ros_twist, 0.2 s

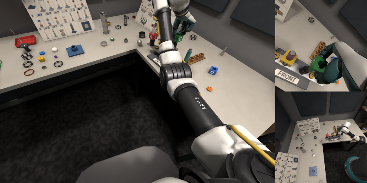R 632 -435 222, 0 0 -100, 31 -95 0, 37, tips 14 20 124, 23 71 125, 6 71 125, -10 43 56, -22 42 51. Base. Head -18 48. Camera 122 -28 542, 55 -20 -81, -31 -95 3

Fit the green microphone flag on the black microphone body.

twist: {linear: {x: -0.001, y: 0.002, z: -0.048}, angular: {x: 0.00, y: 0.00, z: 0.00}}
gripper: {position: 0.022}
thumb: {thumb_x: 0.000, thumb_y: 0.000, thumb_z: 0.000}
index: {index_x: 0.000, index_y: 0.000, index_z: 0.000}
middle: {middle_x: 0.000, middle_y: 0.000, middle_z: 0.000}
ring: {ring_x: 0.000, ring_y: 0.000, ring_z: 0.000}
little: {little_x: 0.000, little_y: 0.000, little_z: 0.000}
cmd_vel: {linear: {x: 0.000, y: 0.000}, angular: {z: 0.00}}
head: {pan: 0.00, tilt: 0.00}
